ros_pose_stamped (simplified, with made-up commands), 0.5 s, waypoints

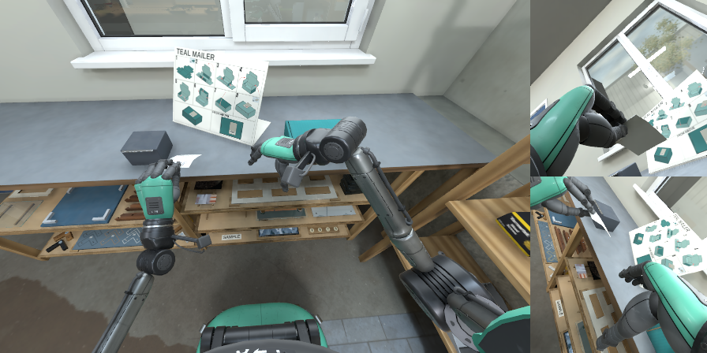R 456 -36 907, 11 13 -98, 70 70 17, 96, tips 15 -12 123, 21 106 124, 4 106 125, -12 107 122, -27 102 104. L 483 204 916, 98 2 -17, -17 1 -98, 0, tips 15 -40 124, 21 -51 126, 5 -51 126, -13 -49 121, -27 -49 109. Base. Head -4 40. Camera 154 -6 1256, 64 -5 -76, -6 -100 1
right_pose: {position: {x: 0.4561, y: -0.0360, z: 0.9069}, orientation: {x: 0.381, y: 0.920, z: 0.084, w: 0.026}}
right_gripper: {position: 0.0960}
right_thumb: {thumb_x: 0.0149, thumb_y: -0.0120, thumb_z: 0.1231}
right_index: {index_x: 0.0211, index_y: 0.1057, index_z: 0.1242}
right_middle: {middle_x: 0.0040, middle_y: 0.1059, middle_z: 0.1250}
right_ring: {ring_x: -0.0125, ring_y: 0.1069, ring_z: 0.1218}
right_little: {little_x: -0.0272, little_y: 0.1019, little_z: 0.1036}
left_pose: {position: {x: 0.4833, y: 0.2041, z: 0.9165}, orientation: {x: -0.543, y: 0.541, z: -0.447, w: 0.461}}
left_gripper: {position: 0.0000}
left_thumb: {thumb_x: 0.0150, thumb_y: -0.0403, thumb_z: 0.1243}
left_index: {index_x: 0.0206, index_y: -0.0512, index_z: 0.1257}
left_middle: {middle_x: 0.0046, middle_y: -0.0514, middle_z: 0.1255}
left_ring: {ring_x: -0.0126, ring_y: -0.0486, ring_z: 0.1210}
left_little: {little_x: -0.0273, little_y: -0.0487, little_z: 0.1095}
base: {forward: 0.0000, left: 0.0000, turn_left: 0.000}
head: {pan: -0.061, tilt: 0.707}

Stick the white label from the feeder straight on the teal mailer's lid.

right_pose: {position: {x: 0.4559, y: -0.0351, z: 0.9071}, orientation: {x: 0.381, y: 0.920, z: 0.084, w: 0.027}}
right_thumb: {thumb_x: 0.0150, thumb_y: -0.0122, thumb_z: 0.1232}
right_index: {index_x: 0.0211, index_y: 0.1062, index_z: 0.1243}
right_middle: {middle_x: 0.0040, middle_y: 0.1061, middle_z: 0.1250}
right_ring: {ring_x: -0.0124, ring_y: 0.1068, ring_z: 0.1218}
right_little: {little_x: -0.0277, little_y: 0.1044, little_z: 0.1020}
left_pose: {position: {x: 0.4834, y: 0.2055, z: 0.9157}, orientation: {x: -0.541, y: 0.543, z: -0.448, w: 0.460}}
left_thumb: {thumb_x: 0.0160, thumb_y: -0.0511, thumb_z: 0.1206}
left_index: {index_x: 0.0202, index_y: -0.0440, index_z: 0.1229}
left_middle: {middle_x: 0.0047, middle_y: -0.0473, middle_z: 0.1235}
left_ring: {ring_x: -0.0122, ring_y: -0.0482, ring_z: 0.1210}
left_little: {little_x: -0.0273, little_y: -0.0487, little_z: 0.1094}
base: {forward: 0.0009, left: -0.0010, turn_left: 0.000}
